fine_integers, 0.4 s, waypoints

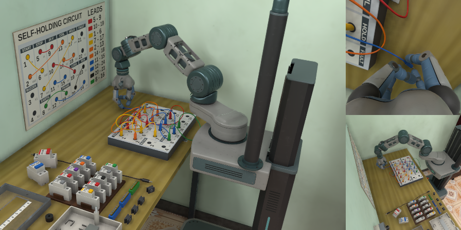R 636 -229 -3, -9 4 -99, 91 -40 -10, 0, tips 0 28 121, 20 0 157, 0 45 158, -20 0 157. Base. Camera -162 1314 870, 29 -83 -47, -93 -36 6
63559,-22890,-337,-25571,-16735,830,0,0,2816,12072,1997,0,15710,0,4496,15751,-1983,0,15723,0,0,0

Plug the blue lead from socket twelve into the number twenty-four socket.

63618,-22857,-1784,-25582,-16728,822,47,0,2836,12052,1990,0,15714,0,4546,15756,-1975,0,15726,-1,1,-3
